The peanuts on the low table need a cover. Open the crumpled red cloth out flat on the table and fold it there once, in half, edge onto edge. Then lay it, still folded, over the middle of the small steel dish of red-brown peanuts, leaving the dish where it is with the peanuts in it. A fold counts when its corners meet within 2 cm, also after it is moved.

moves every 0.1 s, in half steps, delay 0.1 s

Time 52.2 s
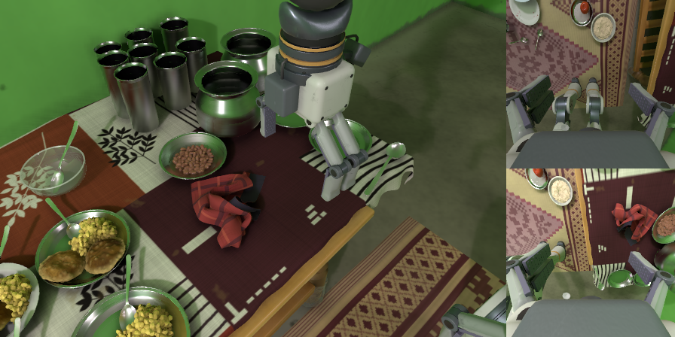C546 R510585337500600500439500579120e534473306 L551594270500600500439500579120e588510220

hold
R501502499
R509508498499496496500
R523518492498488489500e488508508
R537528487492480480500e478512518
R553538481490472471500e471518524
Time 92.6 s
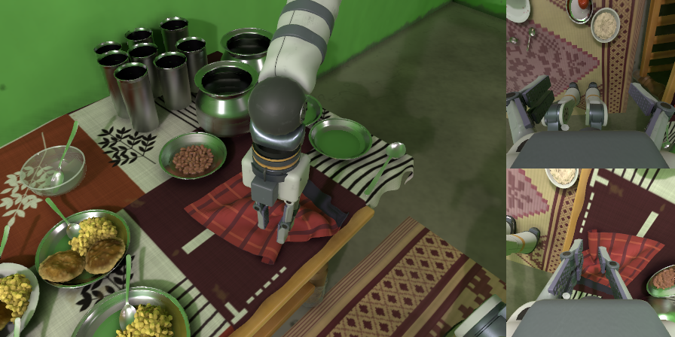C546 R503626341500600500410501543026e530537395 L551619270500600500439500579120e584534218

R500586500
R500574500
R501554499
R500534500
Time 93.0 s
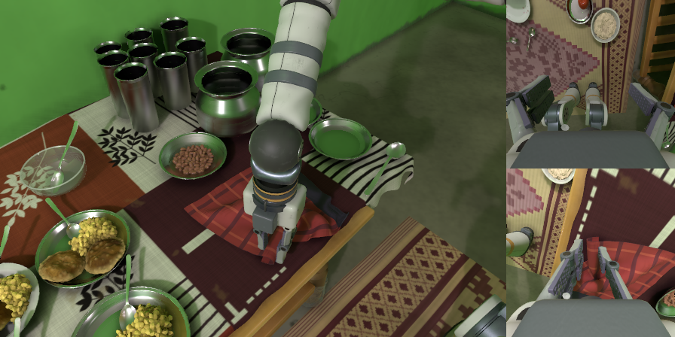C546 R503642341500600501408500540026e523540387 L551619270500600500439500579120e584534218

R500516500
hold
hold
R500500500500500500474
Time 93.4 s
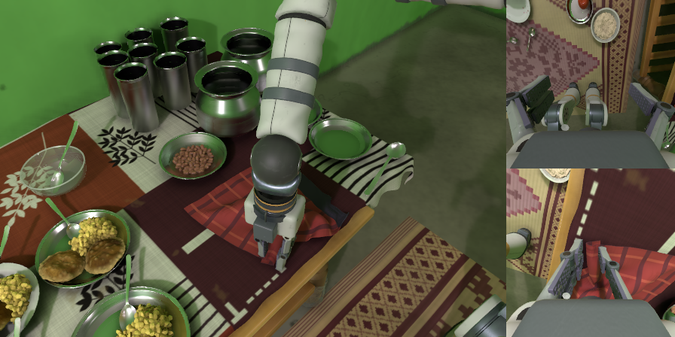C546 R503646341500600500408500540026e522541385 L551619270500600500439500579120e584534218

hold
hold
R500500497
hold
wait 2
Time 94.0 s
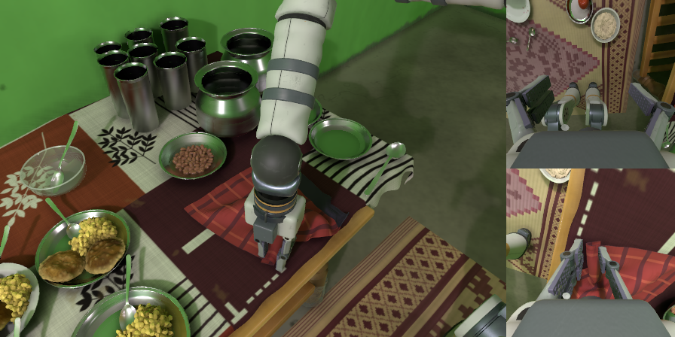C546 R503646341500600500409500540026e521541385 L551619270500600500439500579120e584534218

hold
hold
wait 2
R500500503
hold
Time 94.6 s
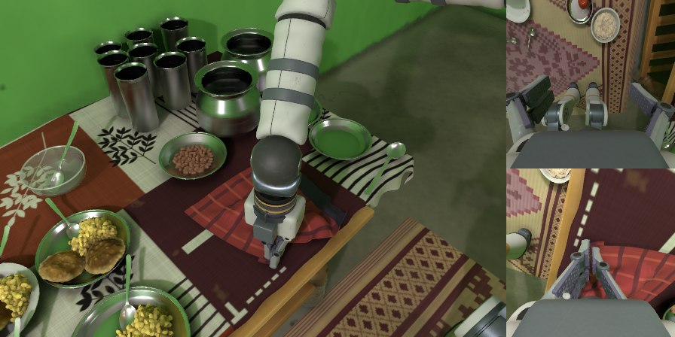C546 R503646341500600500408500540002e521541385 L551619270500600500439500579120e584534218

hold
hold
R500500497
hold
hold
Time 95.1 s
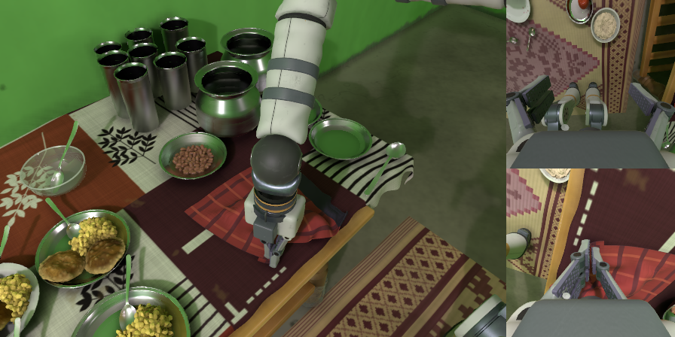C546 R503646341500600500408500540002e522541385 L551619270500600500439500579120e584534218

hold
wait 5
R493480498493504493500
R486458497486510488500
R476446492480518481500
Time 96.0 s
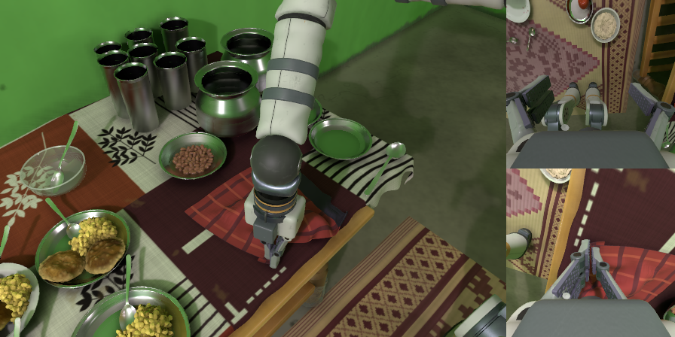C546 R503646341500600500409500540002e522541385 L551619270500600500439500579120e584534218

R472450488475522476500
R467468479474530469500
R467488473474534466500
R467504470477536467500
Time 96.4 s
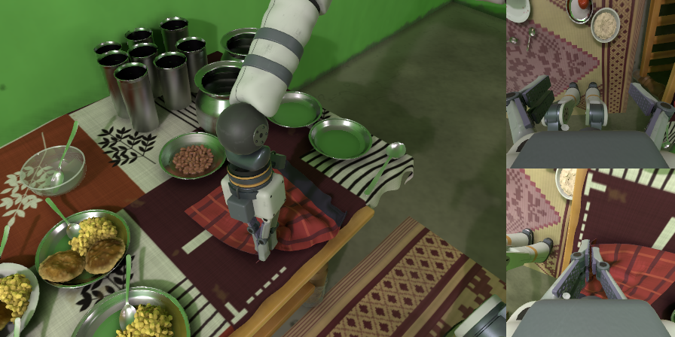C546 R498636339515598484417521551002e524539388 L551619270500600500439500579120e584534218

R469510472480534469500
R478508479487524480500
hold
R500502497
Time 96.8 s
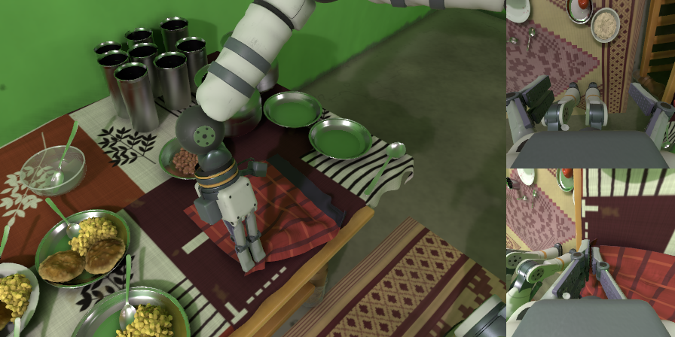C546 R492638334528590467435543563002e519542381 L551619270500600500439500579120e584534218

hold
hold
hold
R500512503501500501500
R497524506503500503500
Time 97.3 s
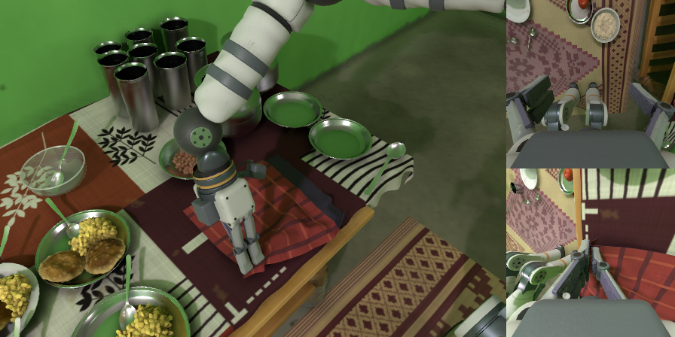C546 R492638333528590466436544563002e519542381 L551619270500600500439500579120e584534218

R494532508510502507500
R491528511516502515500
R488522511525500521500
R488520511529500525500e496490496
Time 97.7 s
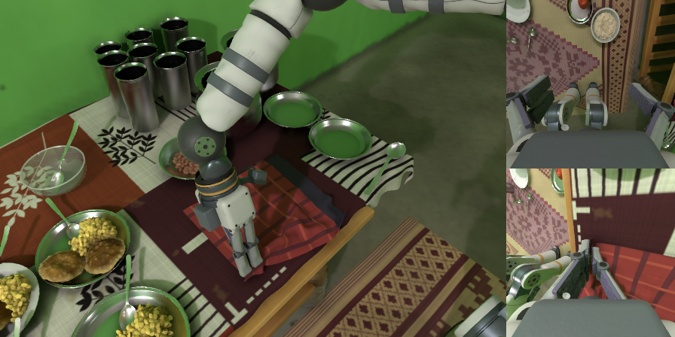C546 R491643335524593471435538566002e518543379 L551619270500600500439500579120e584534218

R497512500530500524500e493490490
R509506486527500524500
R519504477526500522500
R521506475523500519518
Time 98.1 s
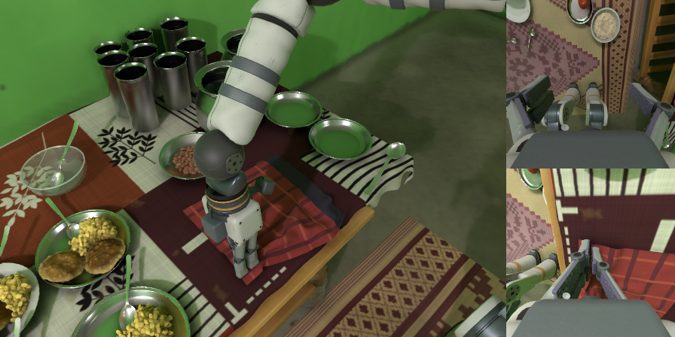C546 R490645335509599489431515570002e517541378 L551619270500600500439500579120e584534219

R515504484516500512500
hold
hold
hold
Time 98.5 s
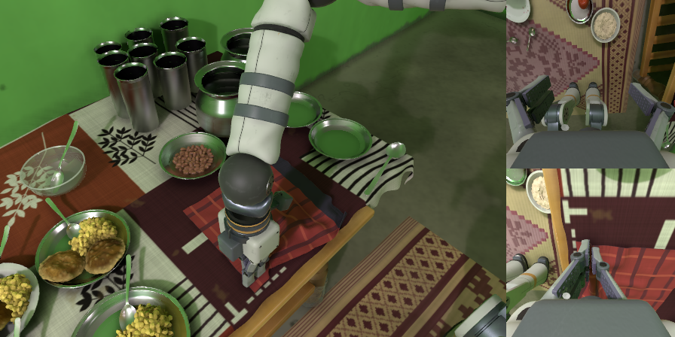C546 R493646331500600500430500571004e515540374 L551619270500600500439500579120e584534219

hold
hold
R502500496
R505500493
R512500484
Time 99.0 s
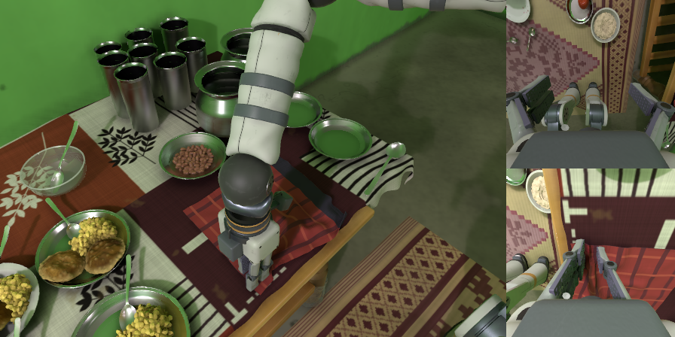C546 R493646331500600500430500571020e515540373 L551619270500600500439500579120e584534219

R518502475
R523500468
R523500468
R515500478
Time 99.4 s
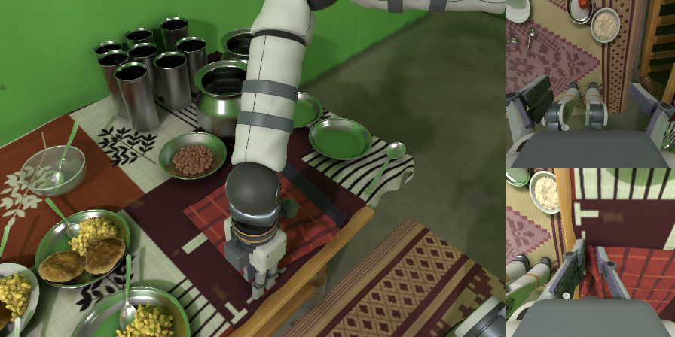C546 R496646327500600500430500571020e514540371 L551619270500600500439500579120e584534219

hold
hold
hold
R510500488
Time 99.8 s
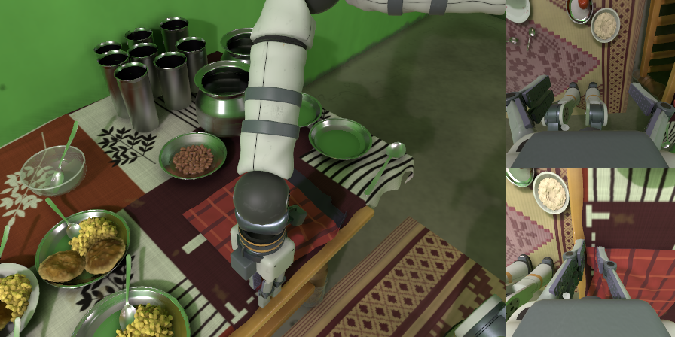C546 R498646324500600500430500571020e513540369 L551619270500600500439500579120e584534219

R521496475
R525480474
R522460488501502501505
R516438520501508501500
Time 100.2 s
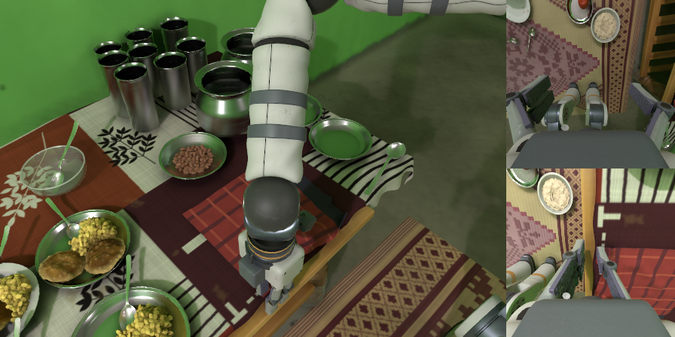C546 R501644321500600500430500571020e512540368 L551619270500600500439500579120e584534219

R512426551500514500506
R506438589499524499500
R505460612499530499505
R503476625501534499500
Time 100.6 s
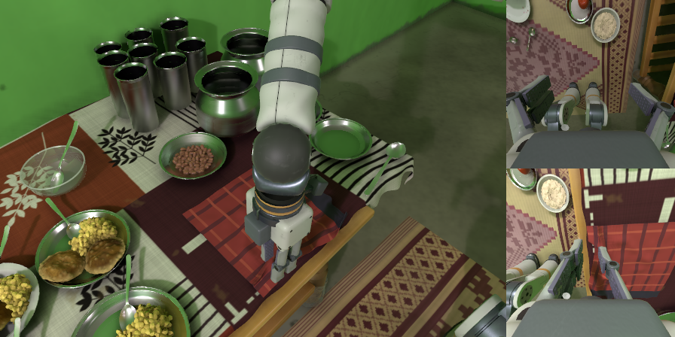C546 R503632329499600499436500577026e519535382 L551619270500600500439500579120e584534219

R502480626501536499500
R502480626501536499500
R503480628501536499503
R503480628501536499500
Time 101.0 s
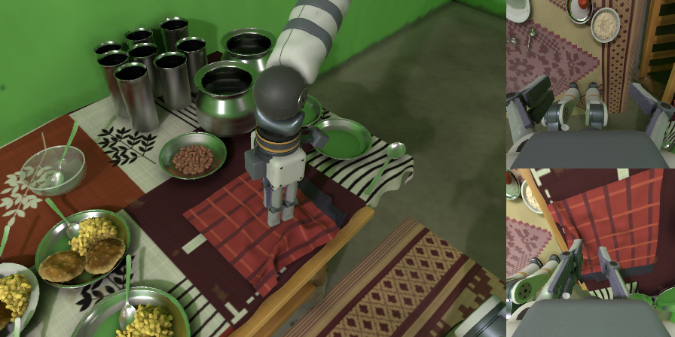C546 R504627355499600499457501590029e538538402 L551619270500600500439500579120e584534219

R503480628503536500500
R503480630503536500500
R503480630503536500503
R503478630501536499500
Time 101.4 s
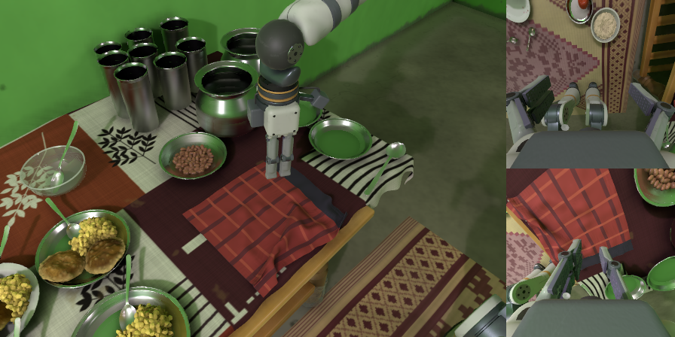C546 R504623378499600499479501598032e557542411 L551619270500600500439500579120e584534219

R502480626501536499500
R503482612501530499500
R502486588503524500500
R501490554503514500500
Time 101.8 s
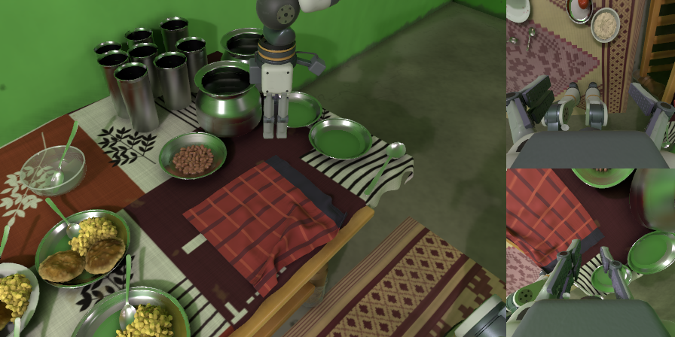C546 R505619400500600498500502600033e567542414 L551619270500600500439500579120e584534219

R502496526e506506500
hold
hold
hold
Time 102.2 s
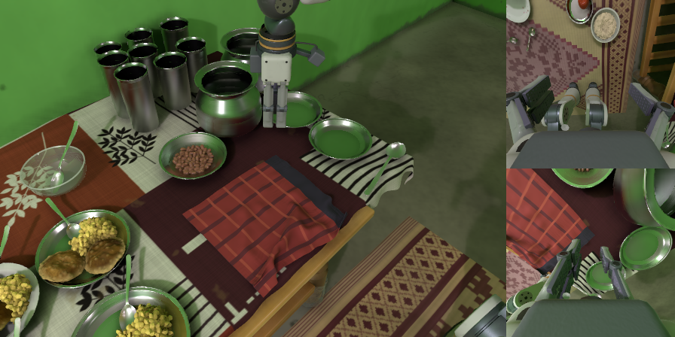C546 R505619405500600499504501600033e569543414 L551619270500600500439500579120e584534219

R486510485500512500513
R470522468500526500534
R451538447500542500500
R440546435501550499540
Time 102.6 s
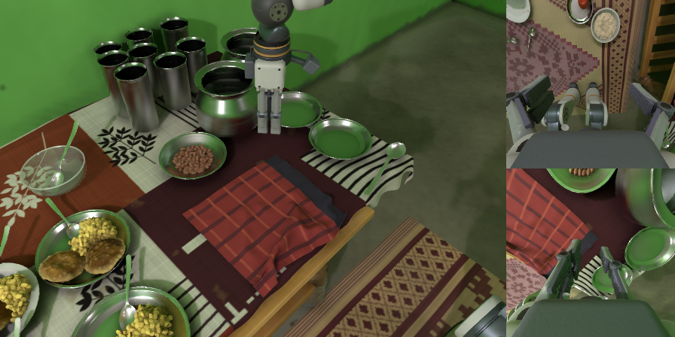C546 R502620402500600500511500599033e566543413 L551619270500600500439500579120e584534219

R435550427500556500540
R431552422501558501540e397496456
R434552422501558501525
R435552427499556501523
